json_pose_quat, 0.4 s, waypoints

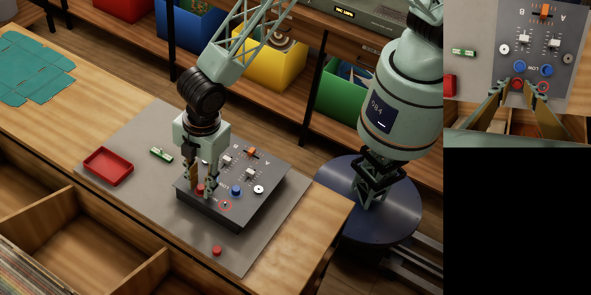R 875 62 100, 0 0 -100, -43 90 0, 40. Base. Camera 1253 761 1154, -35 -56 -75, -87 49 4
{"arm": {"position": [0.875, 0.062, 0.100], "rotation": [0.000, -0.222, 0.975, -0.001], "gripper": 0.040}, "base": [0.000, 0.000, 0.000]}

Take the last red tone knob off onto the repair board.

{"arm": {"gripper": 0.001}}
